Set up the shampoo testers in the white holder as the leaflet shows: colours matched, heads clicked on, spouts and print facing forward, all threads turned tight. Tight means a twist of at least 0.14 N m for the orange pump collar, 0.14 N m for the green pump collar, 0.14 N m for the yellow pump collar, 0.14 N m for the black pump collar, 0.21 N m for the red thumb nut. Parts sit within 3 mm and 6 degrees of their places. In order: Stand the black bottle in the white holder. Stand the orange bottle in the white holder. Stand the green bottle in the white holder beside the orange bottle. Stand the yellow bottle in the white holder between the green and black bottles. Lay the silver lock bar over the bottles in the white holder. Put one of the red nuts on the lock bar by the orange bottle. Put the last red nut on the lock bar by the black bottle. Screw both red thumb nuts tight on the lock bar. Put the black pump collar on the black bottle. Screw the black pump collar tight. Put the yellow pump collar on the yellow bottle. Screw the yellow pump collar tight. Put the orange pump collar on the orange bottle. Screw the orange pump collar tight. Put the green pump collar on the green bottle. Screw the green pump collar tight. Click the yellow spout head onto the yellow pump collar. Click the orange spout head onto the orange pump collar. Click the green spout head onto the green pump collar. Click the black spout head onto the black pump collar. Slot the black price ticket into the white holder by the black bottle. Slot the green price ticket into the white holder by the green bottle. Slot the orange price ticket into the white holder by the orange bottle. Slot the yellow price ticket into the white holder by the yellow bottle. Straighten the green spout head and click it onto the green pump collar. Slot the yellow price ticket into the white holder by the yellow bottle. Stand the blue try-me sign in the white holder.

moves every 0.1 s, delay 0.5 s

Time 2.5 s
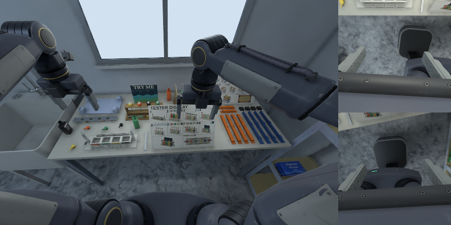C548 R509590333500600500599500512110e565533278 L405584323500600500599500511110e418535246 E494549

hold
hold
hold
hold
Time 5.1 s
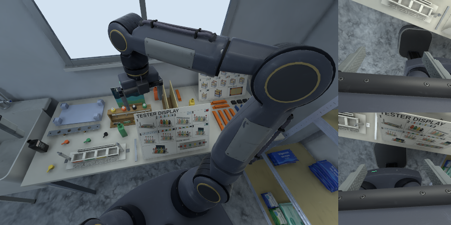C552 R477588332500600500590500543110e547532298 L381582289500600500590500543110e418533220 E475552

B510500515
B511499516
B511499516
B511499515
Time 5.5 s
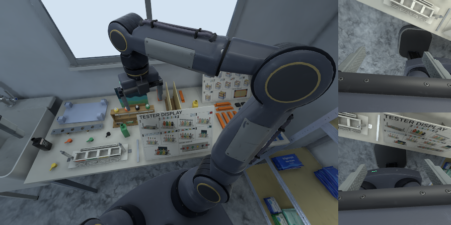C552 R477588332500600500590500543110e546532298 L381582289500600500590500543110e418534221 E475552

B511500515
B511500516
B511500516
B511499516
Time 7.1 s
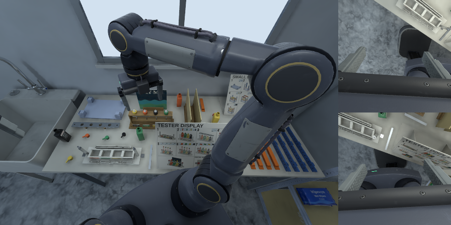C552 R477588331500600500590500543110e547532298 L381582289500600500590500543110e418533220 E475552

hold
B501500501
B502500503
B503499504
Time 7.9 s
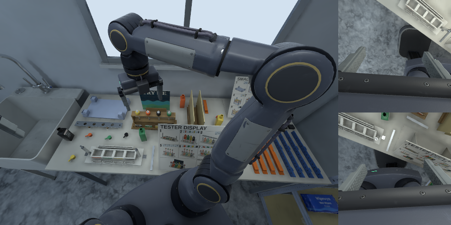C552 R477588331500600500590500543110e547532298 L381582289500600500590500543110e418534221 E475552

B505500508
B505500507
B504499506
B503499505
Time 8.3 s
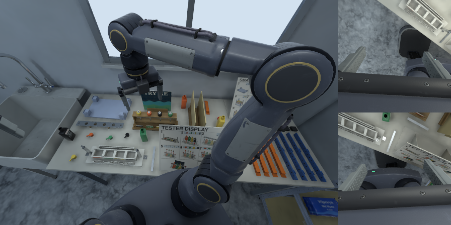C552 R477588332500600500590500543110e547532298 L381582289500600500590500543110e418533220 E475552

B503500504
hold
hold
hold
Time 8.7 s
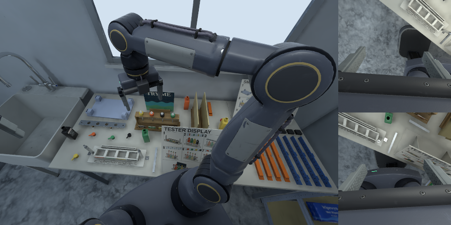C552 R477588331500600500590500543110e547532298 L381582289500600500590500543110e418533220 E475552

hold
L497508506501501500460
L491519514502503501460
L485531523502505501460
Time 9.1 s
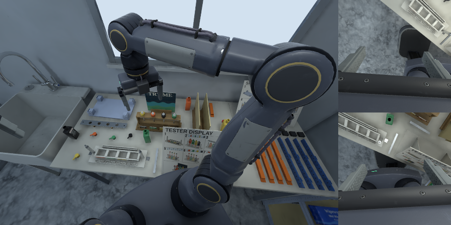C552 R477588331500600500590500543110e547532297 L381582289500600500590500543110e418533220 E475552

L482537528503506502460
L480541531504506502468
L479542532505507502500
L480541531505507501500
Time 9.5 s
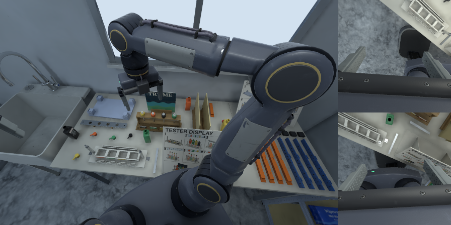C552 R477588331500600500590500543110e547532298 L380585291500600501591500542108e417534223 E475552

L480541531504507501500
L479542532504506502500
L479542533505506502500
L480541532505507501500
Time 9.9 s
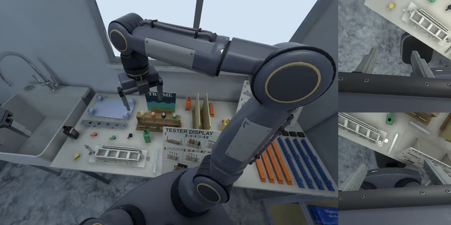C552 R477588331500600500590500543110e547532297 L371601303498600505594500533054e410536234 E475552

L480541532505507501500
L479541532505507502500
L479542533505507502500
L480541533505507501500
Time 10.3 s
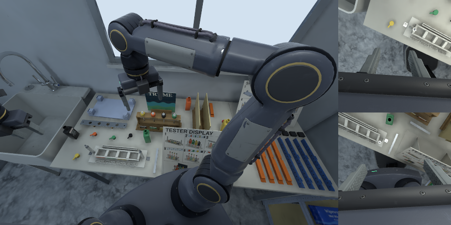C552 R477588331500600500590500543110e547532297 L362619316498599510597500524054e402542247 E475552

L479542533505507501500
L479542533505506501500
L480540532505506501500
L484533527504505500500
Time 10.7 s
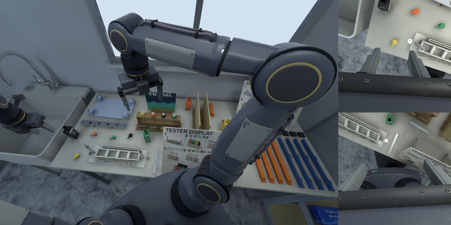C552 R477588331500600500590500543110e548532297 L353639331498598517599500513054e393552259 E475552

L489522519503504500500
L494511509
L499503503
L501499500501500501500
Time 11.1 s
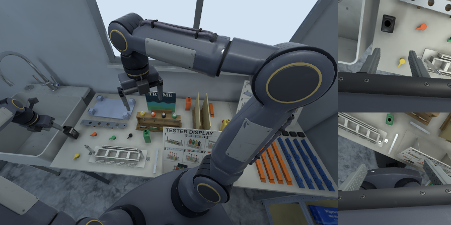C552 R477588331500600500590500543110e548532297 L344657345499597523600500503054e384570271 E475552

hold
hold
hold
hold
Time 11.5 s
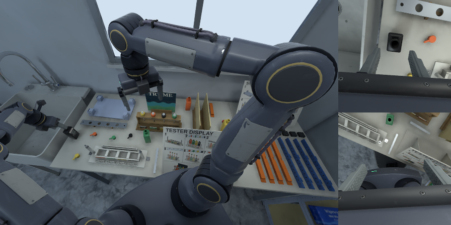C552 R477588331500600500590500543110e548532297 L340664350501597525600499500054e382578275 E475552

L502498499
L502497499
hold
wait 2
L502509502500502500500
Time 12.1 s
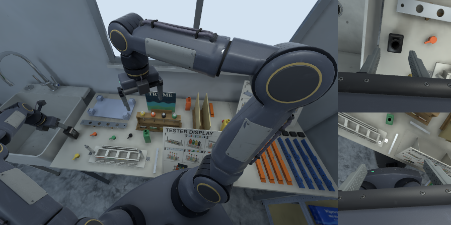C552 R477588331500600500590500543110e548532297 L340664350500597526600500500054e382577275 E475552

L502520504500504500500
L502530507
L501533509500502500500
L501532508
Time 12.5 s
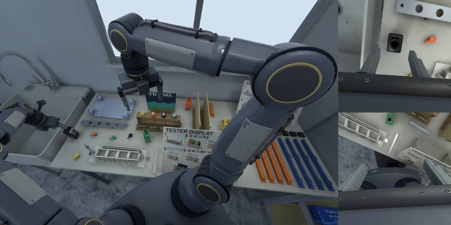C552 R477588331500600500590500543110e548532297 L341663350500597526600500500054e382577275 E475552

L501524506
L501513502
hold
hold
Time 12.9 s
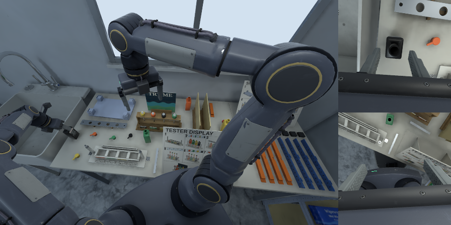C552 R477588331500600500590500543110e548532297 L341677353502597525600499495054e381586279 E475552

L501499500500500500474
L501499500
hold
hold
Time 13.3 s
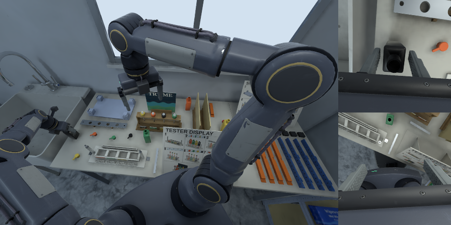C552 R477588331500600500590500543110e548532297 L341682355502597526600500495054e380591281 E475552

hold
hold
hold
hold
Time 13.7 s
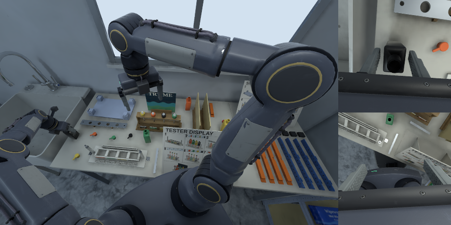C552 R477588331500600500590500543110e548532297 L341682355502597526600500495043e380591281 E475552

R511504503500498500500 L504490498500501501490
R522509507500496500500 L510482496500504501500
R536515512500494500500 L526477492501511500500
R545519515500492500500 L543478486500519500500
R548523517500491500500 L552479482500523500500
R547526517500491500500 L554480482500524500500
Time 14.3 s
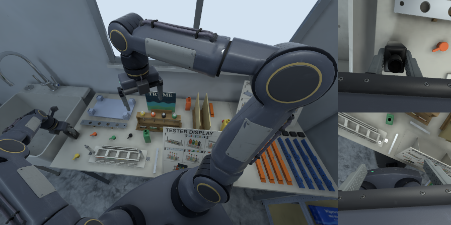C552 R477589331500600500590500543110e549532297 L341682355502597525600500495036e380590281 E475552

R544529516500491500500 L552483482500524499500
R542533515501491500500 L553484482499524499500
R539536513501491500500 L553486481499523500500
R536538512500491500500 L553488481500522500500
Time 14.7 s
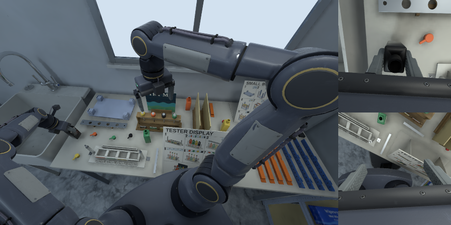C552 R492596337500600500586500552110e558533291 L354673351506597525597501476036e382575274 E475552

R535540512500491500500 L555491481500522499500
R534541512501491500500 L554493481500522500500
R533542512501492500500 L555494481500523500500
R532541511501492500500 L553496481499522500500
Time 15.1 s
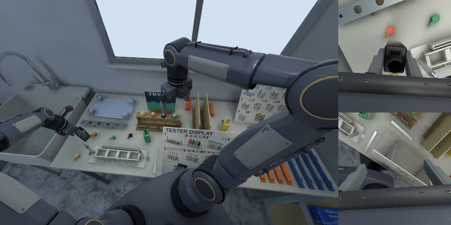C552 R512611345500600500577500564110e562533287 L378666342515597521581500441036e386564268 E475552

R533541511501491499500 L553499480499522499500
R532540511500492499500 L554501480500522499500
R527534509500493500500 L554504480500523500500
R519524507501495500500 L553507480500523500500
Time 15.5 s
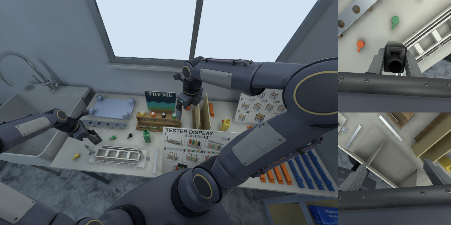C552 R524626350500600500569501572110e560533290 L398663336520597516561501421036e390557264 E475552

R510512503 L552510480500523500500
L551511480500522500500
L541508484500518500500
L530506488500513499500
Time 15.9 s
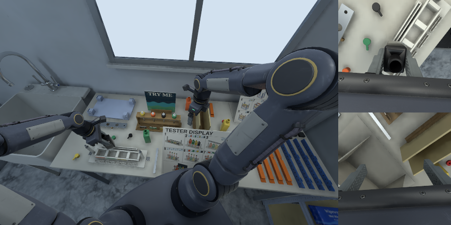C552 R537644355500600499560501580110e557535299 L421663328524597508532500405036e394555266 E475552

R500499499 L515503494500507499500
L505500497
hold
hold
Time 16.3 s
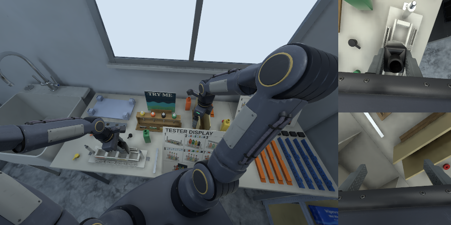C552 R541649356500600500557500582110e556536301 L442668320525597500500500400036e399556273 E475552

hold
hold
R500499498 L499500499
R500498498
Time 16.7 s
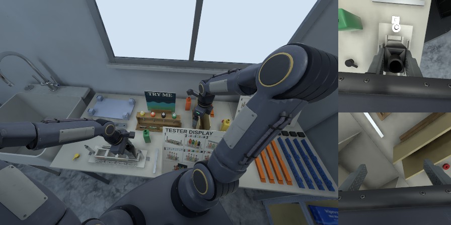C552 R541649356500600500557500582110e556536301 L448669318526597498491500400036e400556275 E475552

hold
R499499499
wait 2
L500500499
L500501499
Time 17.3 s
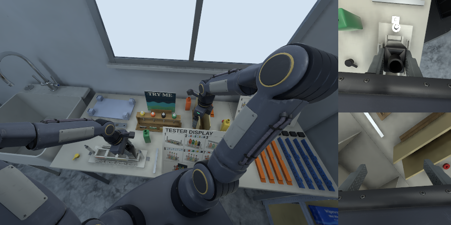C552 R541648356500600500557500582110e557536301 L447669318526597498491500400036e400556275 E475552

L500503500
L500504500
L500505499
L500505499
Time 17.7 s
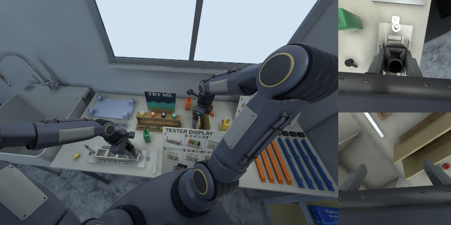C552 R541648356500600500557500582110e557536301 L447669318526597498491500400036e400557275 E475552

L500504499
L500504499
L500504499
L500505499
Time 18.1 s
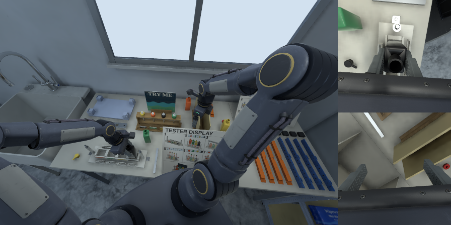C552 R541648356500600500557500582110e557536301 L447671318526597498491500400036e400558277 E475552

L500505499
L500505499
L500505499
L500504499
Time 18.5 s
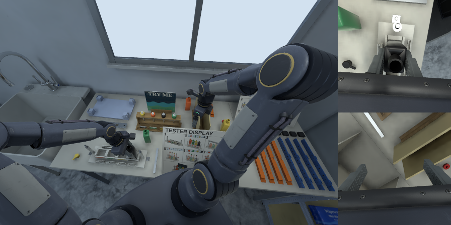C552 R541648356500600500557500582110e557536301 L448674318526597498491500400036e400559278 E475552

L500504499
L500504499
L500505499
L500505499
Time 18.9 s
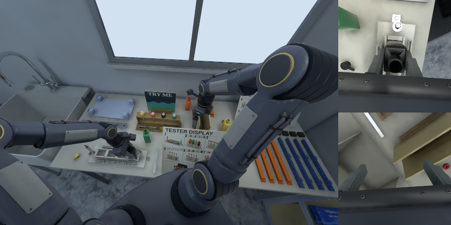C552 R541648356500600500557500582110e557536301 L448676318526597498491500400036e400560280 E475552

L500504499
L500503499
hold
hold
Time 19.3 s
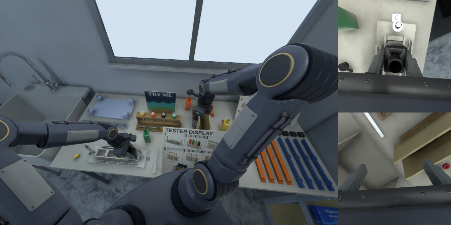C552 R541648356500600500557500582110e557536301 L448678318526597498491500400036e400562281 E475552

L500499499
hold
hold
hold
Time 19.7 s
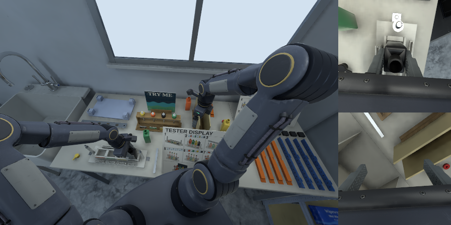C552 R541648356500600500557500582110e557535301 L448680318526597498491500400036e400562282 E475552

L500500499500500500514
hold
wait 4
R499500509500497500460 L500493499
R498501520500494500460 L499485499
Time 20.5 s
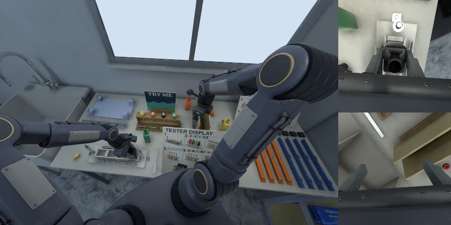C552 R541648356500600500557500582110e557536301 L448680318526597498491500400050e400562282 E475552

R497503534500491500460 L499475499
R496504542500489500500 L499469498500499500500
R495504547500487500460 L493464493500493501500
R495504547501487500460 L484464487500486502500
R495503547501487500463 L471470479500478504500
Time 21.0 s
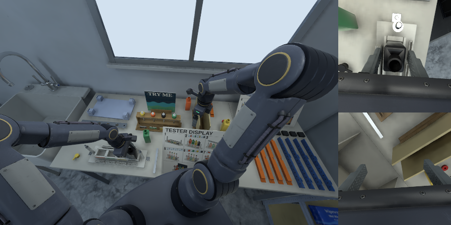C552 R540649360500600500554500584110e555537305 L447677318525597498491500400050e400561281 E475552

R495503547501488500500 L462479473499474504500
R495504547501488500500 L458488469499473504500
R494504548501487500500 L455493468498472504500
R495504548500487500500 L455497467498473504500
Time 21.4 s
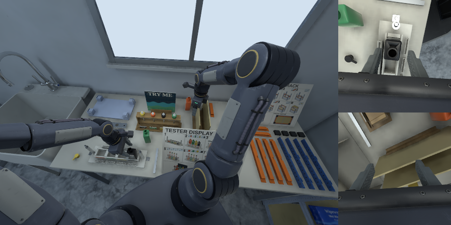C552 R538651379500600500538500592070e551543319 L444663316524597500501500400050e400551268 E475552

R495504546500488500500 L455498467498474504500
R496504539501490500500 L455499465497474504500
R497502527501493500500 L455499466497475504500
R499500513501496500500 L455498466497475503500
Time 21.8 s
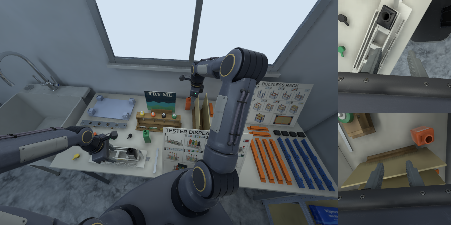C552 R536653400500600500521500598041e548554333 L427657304516598507540500408050e403541248 E475552

R500499504 L456498465496474503500
L455499464496473503500
L455499466496475503500
L455499466496475502500
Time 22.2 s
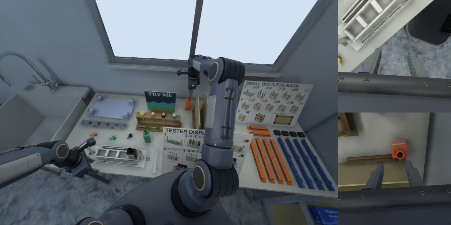C552 R534654416500600499506501600041e545566344 L409656290508599509571500429050e406538235 E475552

L457499467495476501500
L465500471496479501500
L476500480497485501500
L487500489
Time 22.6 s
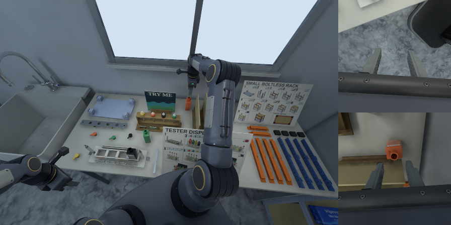C552 R534654417500600500505500600041e545568345 L388656274502600505593500464050e409536228 E475552

hold
L500499499500500500500
hold
hold
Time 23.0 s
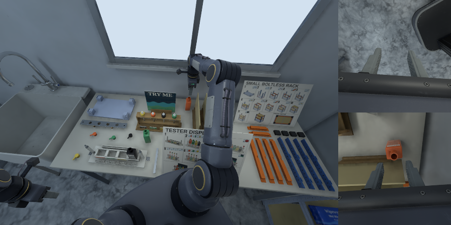C552 R534654417500600500505500600041e545567345 L375656265500600501599500490050e409537227 E475552

R501509498500495500500
R501520497500492500500
R501531498500493500500
R501535499
